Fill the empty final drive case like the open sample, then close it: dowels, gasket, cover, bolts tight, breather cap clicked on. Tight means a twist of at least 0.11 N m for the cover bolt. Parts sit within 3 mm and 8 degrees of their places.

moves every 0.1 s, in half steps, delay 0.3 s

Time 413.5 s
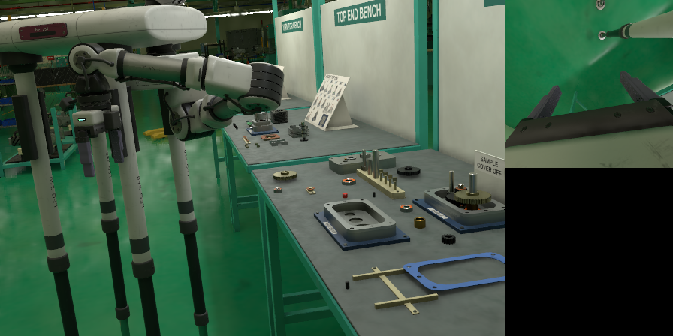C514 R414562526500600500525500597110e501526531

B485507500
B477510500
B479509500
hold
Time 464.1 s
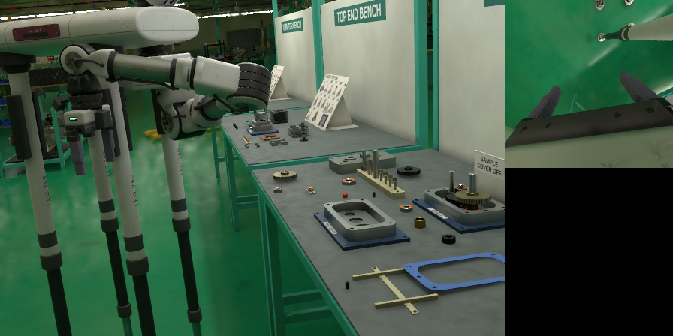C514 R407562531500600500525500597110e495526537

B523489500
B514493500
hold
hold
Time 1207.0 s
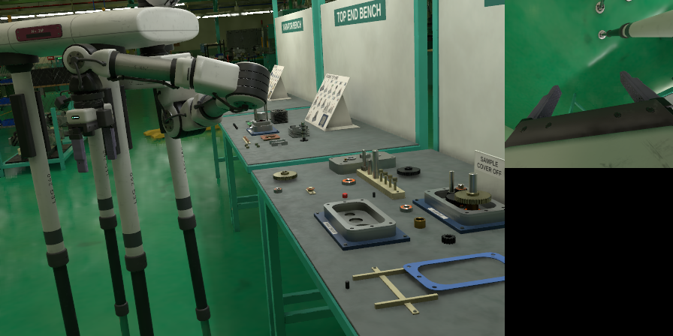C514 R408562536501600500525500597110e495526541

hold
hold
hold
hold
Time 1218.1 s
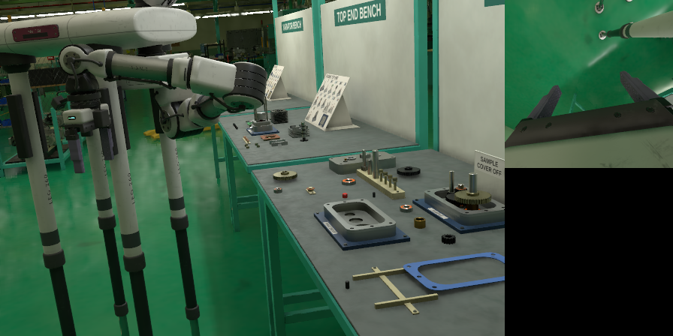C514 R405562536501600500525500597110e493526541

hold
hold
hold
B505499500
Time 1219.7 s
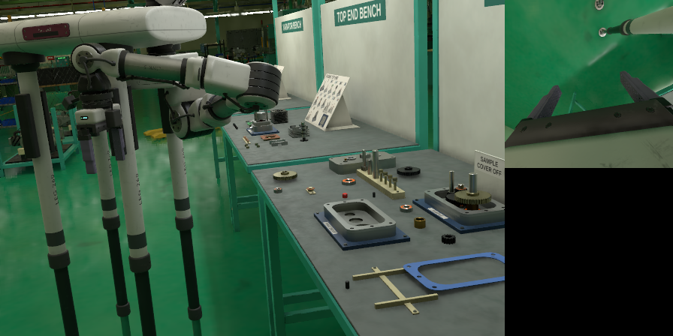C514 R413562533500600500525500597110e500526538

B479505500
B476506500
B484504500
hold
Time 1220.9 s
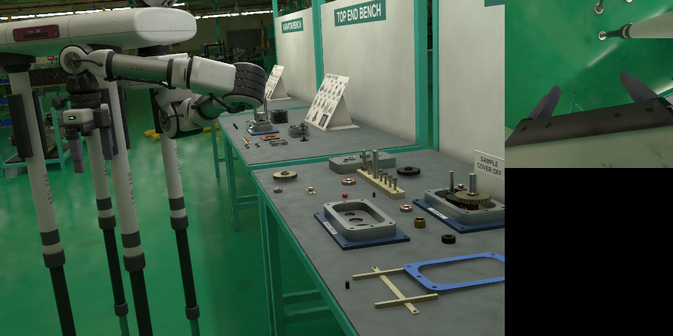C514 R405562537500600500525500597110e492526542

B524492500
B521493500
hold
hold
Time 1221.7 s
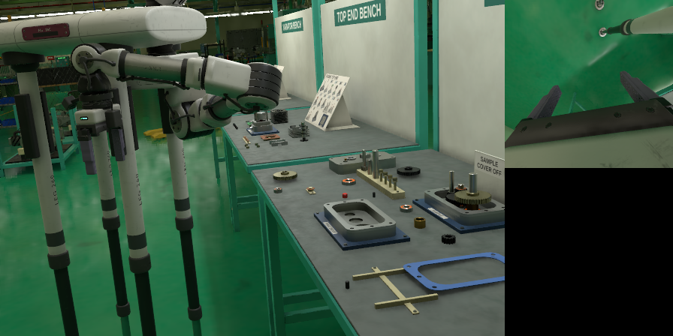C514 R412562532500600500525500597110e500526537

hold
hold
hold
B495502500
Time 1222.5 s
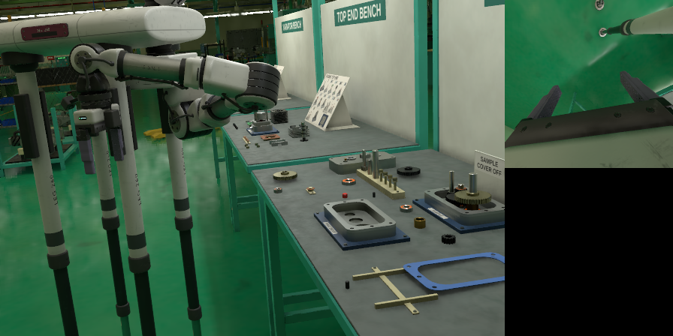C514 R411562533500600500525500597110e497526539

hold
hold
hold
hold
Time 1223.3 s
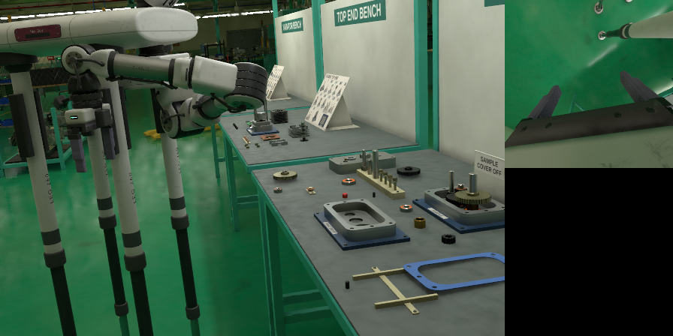C514 R406562538500600500525500597110e493526543

B505498500
B515493500
B523490500
B522491500
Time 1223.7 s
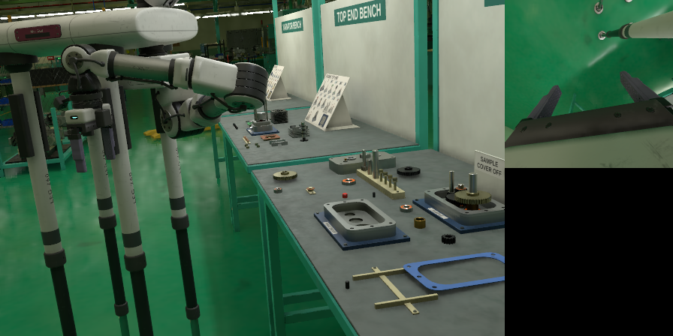C514 R406562538500600500525500597110e494526543

hold
hold
hold
hold
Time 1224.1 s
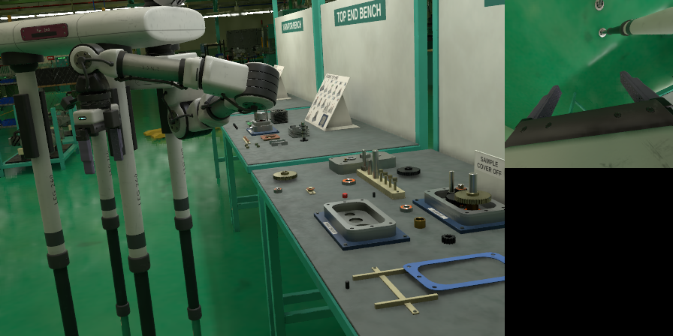C514 R414562531500600500525500597110e500526537

hold
hold
hold
hold
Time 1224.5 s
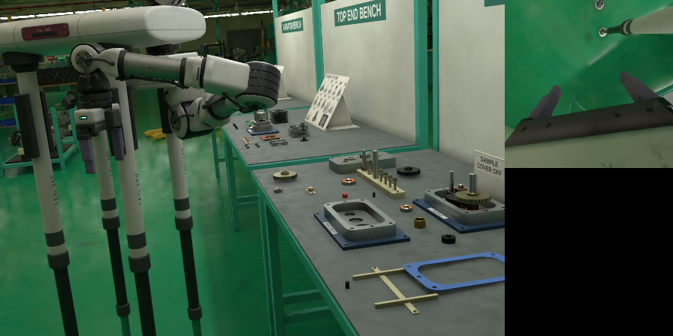C514 R413562532500600500525500597110e500526538

hold
B496501500
B486504500
B479507500
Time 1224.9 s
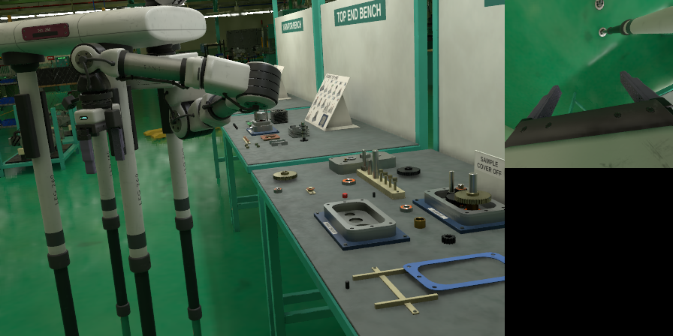C514 R413562532500600500525500597110e500526538

B480507500
hold
hold
hold
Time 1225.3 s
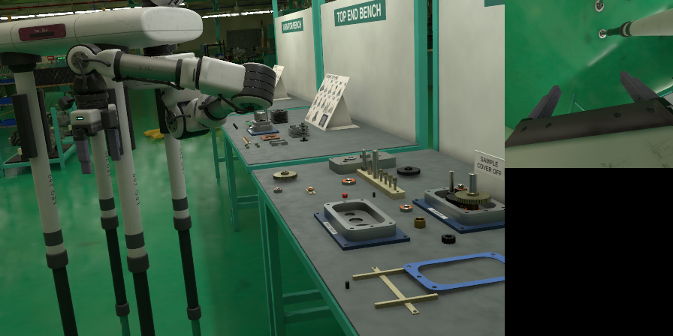C514 R407562536500600500525500597110e494526542

hold
hold
hold
hold
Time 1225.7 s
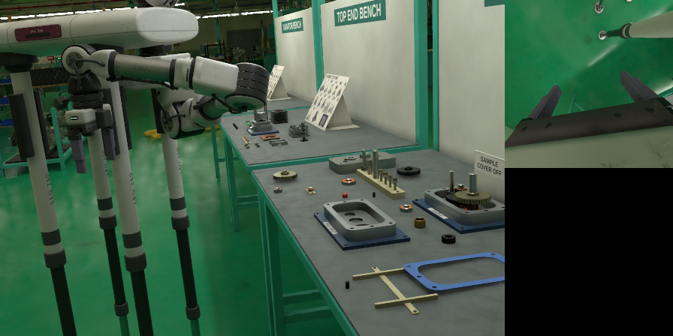C514 R406562536500600500525500597110e493526542

B502499500
B510497500
B519493500
B521492500
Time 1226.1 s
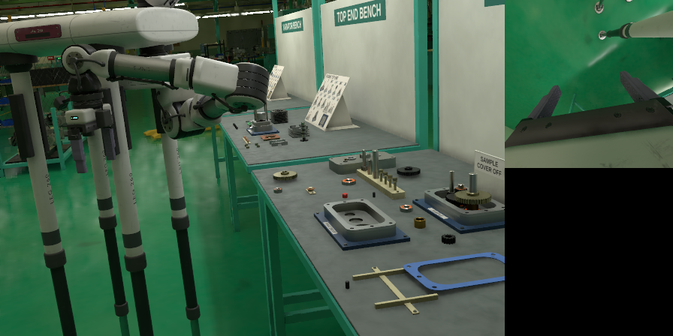C514 R406562536500600500525500597110e494526542

B514495500
hold
hold
hold
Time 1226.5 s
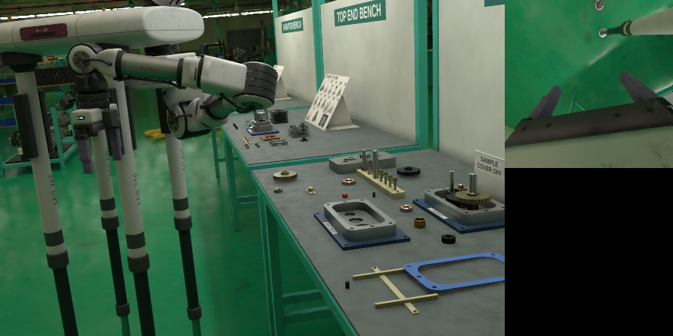C514 R412562532500600500525500597110e499526538

hold
hold
hold
B498501500
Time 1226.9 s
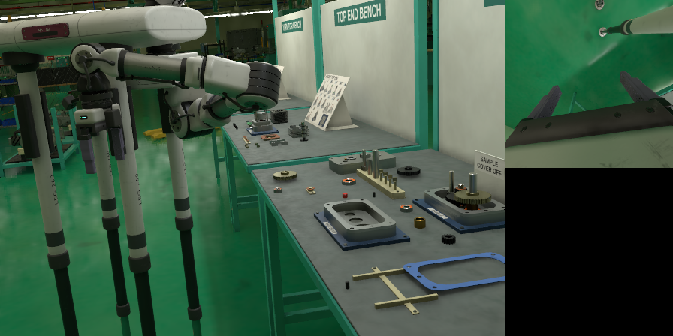C514 R413562532500600500525500597110e500526537

B489503500
B480506500
B478507500
B487504500
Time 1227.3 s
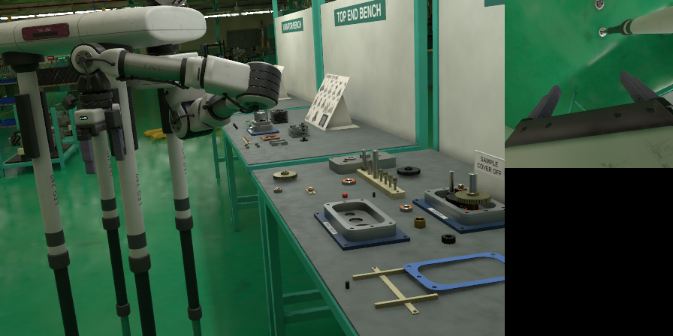C514 R412562532500600500525500597110e499526538

hold
hold
hold
hold
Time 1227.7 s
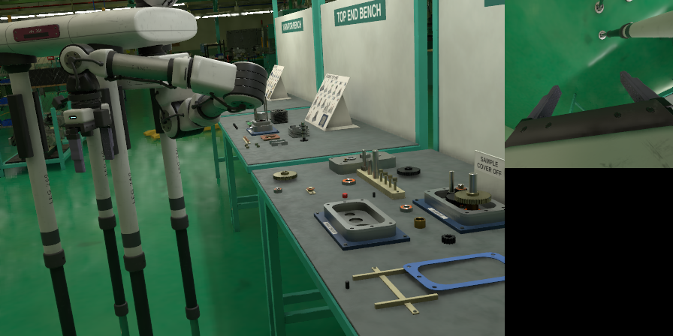C514 R405562537501600500525500597110e493526542

hold
hold
hold
hold
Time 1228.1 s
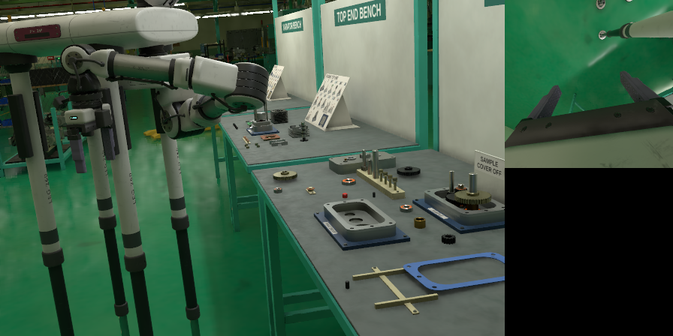C514 R406562536500600500525500597110e493526541

B499502500
B495509500
B490516500
B489519500
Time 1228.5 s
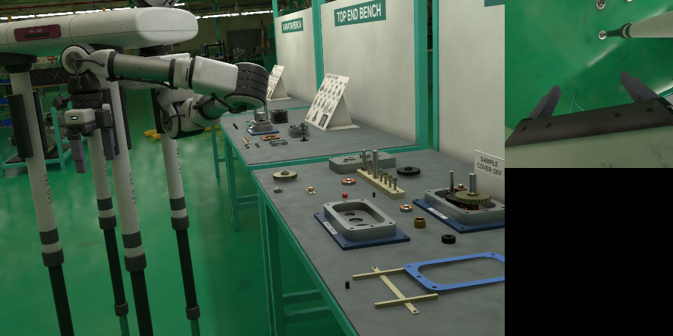C514 R406562536500600500525500597110e493526542

B492514500
hold
hold
hold
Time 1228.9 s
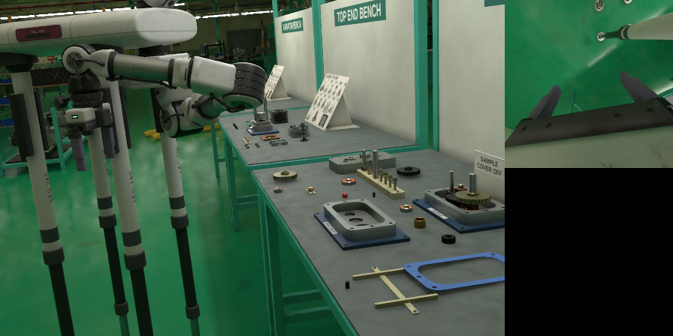C514 R404562543500600500525500597110e492526548

hold
hold
hold
hold
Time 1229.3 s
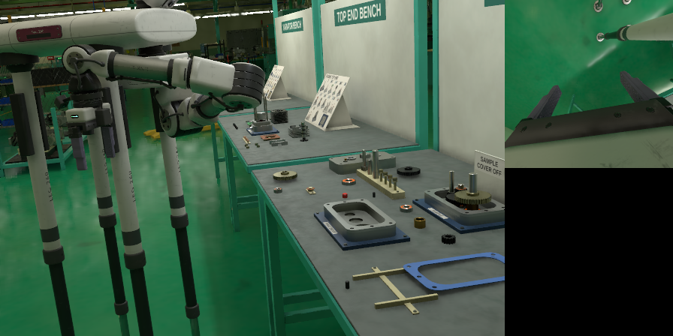C514 R404562544500600500525500597110e491526549

B507497500
B517493500
B523491500
B518493500
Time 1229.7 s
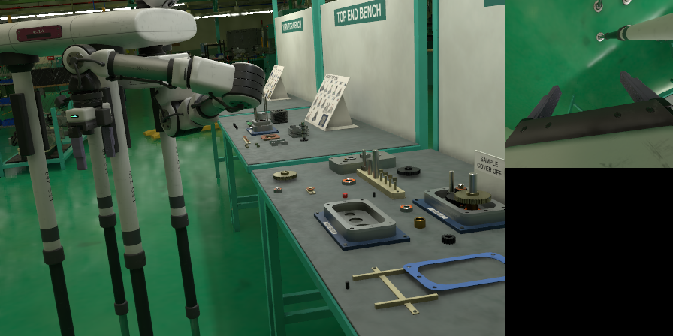C514 R404562544500600500525500597110e491526549

hold
hold
hold
hold
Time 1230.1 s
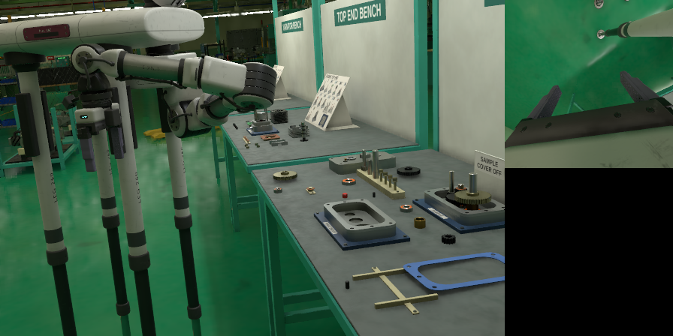C514 R412562538500600500525500597110e498526544

hold
hold
hold
hold
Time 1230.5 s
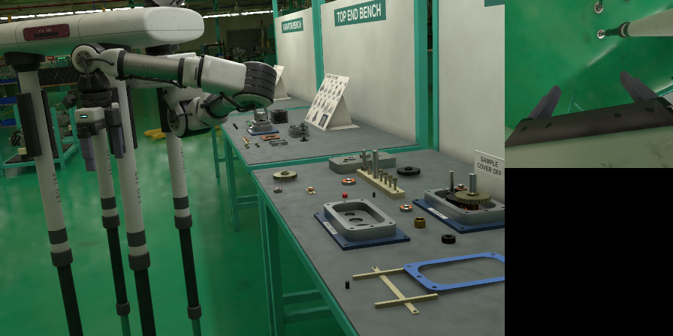C514 R411562539500600500525500597110e498526544

hold
B507497500
B517491500
B523488500
B519490500
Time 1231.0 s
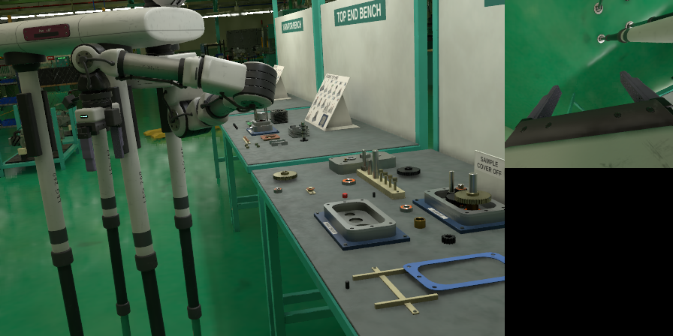C514 R411562539500600500525500597110e498526544

hold
hold
hold
hold
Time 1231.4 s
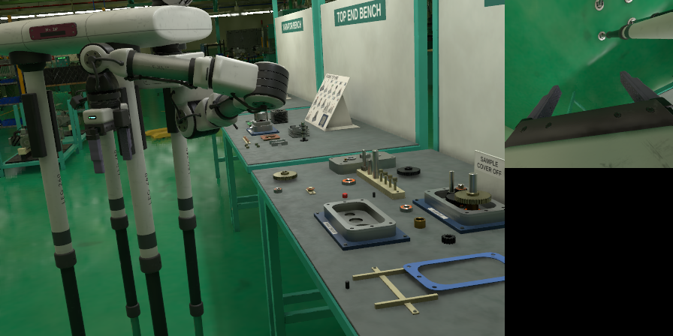C514 R418562532500600500525500597110e504526538

hold
hold
hold
hold
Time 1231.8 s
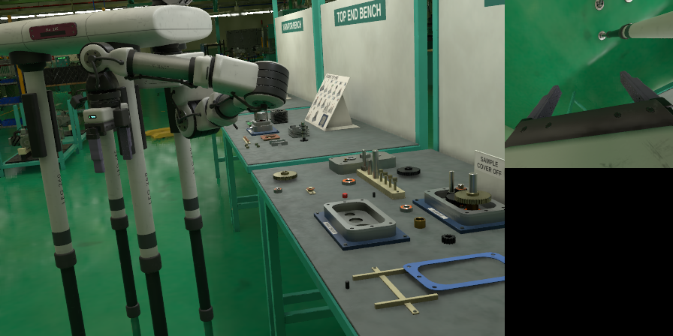C514 R417562533500600500525500597110e504526538

hold
B494503500
B485509500
B480512500
B484510500
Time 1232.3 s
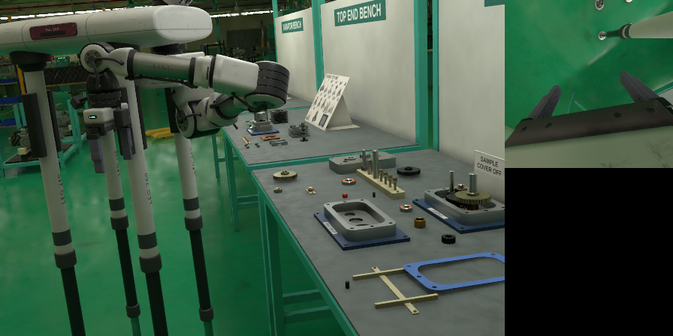C514 R417562533500600500525500597110e504526538

hold
hold
hold
hold
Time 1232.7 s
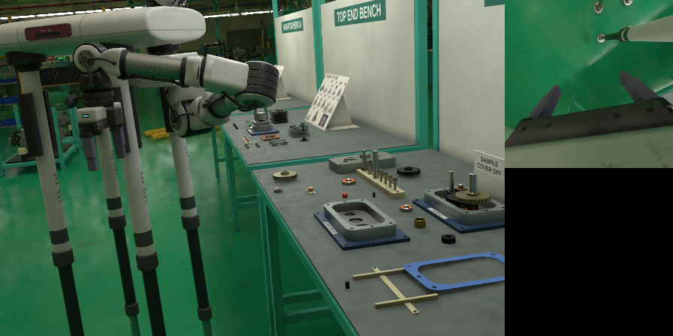C514 R411562539501600500525500597110e498526544

hold
hold
hold
B499498500
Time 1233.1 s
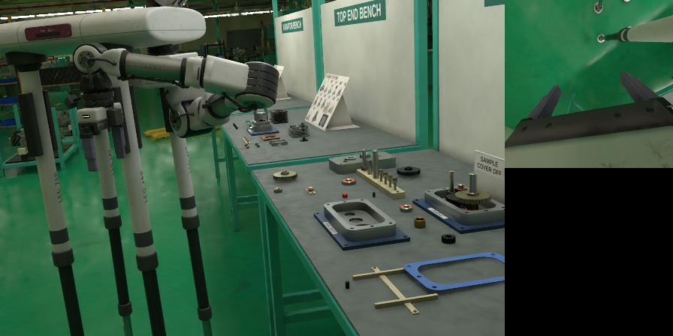C514 R412562539500600500525500597110e499526544

B497491500
B494483500
B493480500
B494484500
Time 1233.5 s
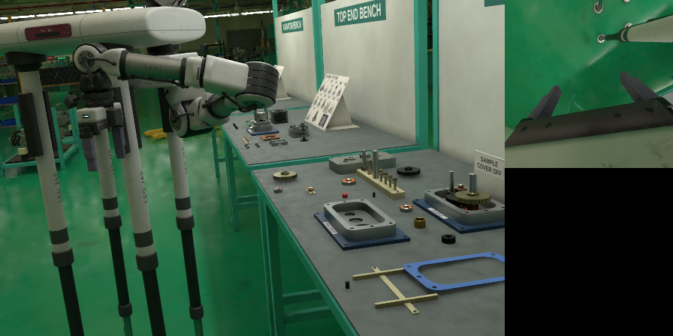C514 R412562538500600500525500597110e499526544

hold
hold
hold
hold
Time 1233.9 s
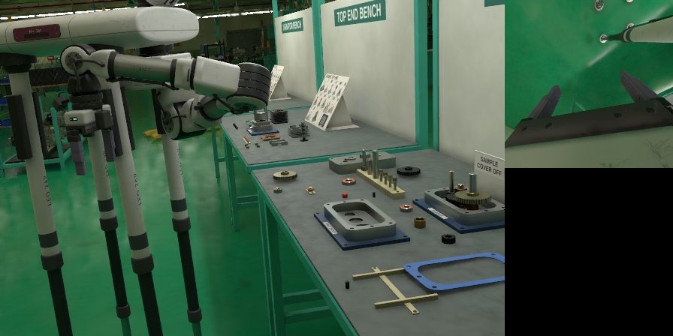C514 R407562532500600500525500597110e494526537

hold
hold
hold
B500501500
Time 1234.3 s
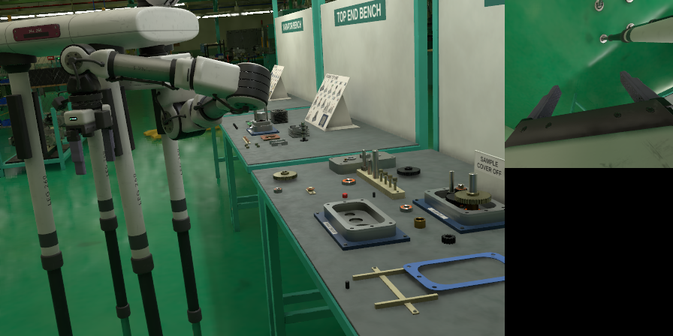C514 R407562532500600500525500597110e494526537

B502507500
B505515500
B506520500
B505517500
B502509500
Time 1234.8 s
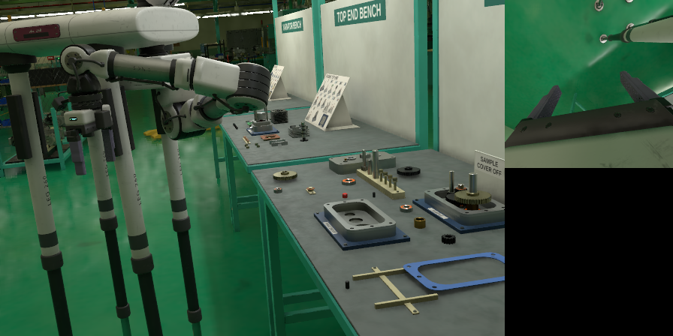C514 R408562533500600500525500597110e496526540

hold
hold
hold
hold
